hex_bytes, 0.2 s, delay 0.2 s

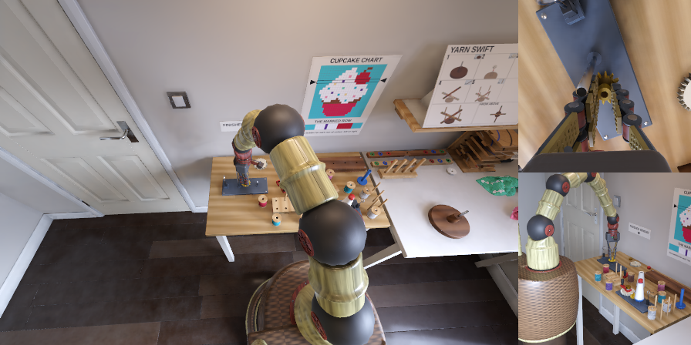R -68 905 581, 0 100 1, 30 0 96, 16. Base. Camera 977, 0 82 57, 100 0 0

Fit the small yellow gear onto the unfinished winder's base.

8007FF83C800800800F03800800800
